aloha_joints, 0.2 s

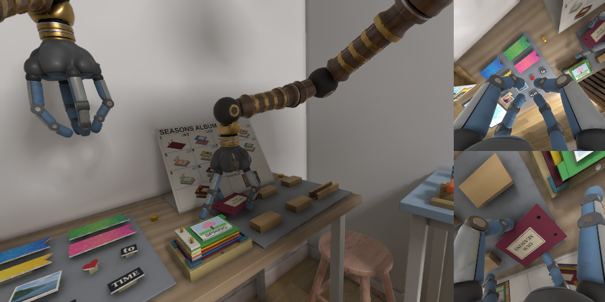R joints 15 62 -101 96 60 -83 73, 539 102 839, 0 0 -100, 98 22 0, 93, tips 0 -57 178, 136 0 166, 0 56 178, -139 0 164. L joints 69 60 -66 108 66 -116 125, 622 461 1112, 5 -4 -100, 14 -99 4, 34, tips 0 27 179, 27 0 179, 0 -27 179, -27 0 179. Torso joints 439. Base. Camera 32 482 1125, 79 -58 -19, -60 -80 -8
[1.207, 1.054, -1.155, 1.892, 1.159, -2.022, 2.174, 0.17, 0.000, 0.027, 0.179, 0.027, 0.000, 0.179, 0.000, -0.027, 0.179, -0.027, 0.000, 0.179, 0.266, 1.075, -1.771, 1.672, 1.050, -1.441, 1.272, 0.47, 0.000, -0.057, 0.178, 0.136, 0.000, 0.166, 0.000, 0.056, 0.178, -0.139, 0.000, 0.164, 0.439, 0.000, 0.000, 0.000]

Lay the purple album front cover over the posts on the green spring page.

[1.207, 1.054, -1.155, 1.892, 1.159, -2.022, 2.174, 0.17, 0.000, 0.027, 0.178, 0.027, 0.000, 0.179, 0.000, -0.027, 0.179, -0.027, 0.000, 0.179, 0.268, 1.082, -1.760, 1.687, 1.058, -1.456, 1.275, 0.40, 0.000, -0.055, 0.178, 0.141, 0.000, 0.161, 0.000, 0.053, 0.178, -0.141, 0.000, 0.163, 0.439, 0.000, 0.000, 0.000]
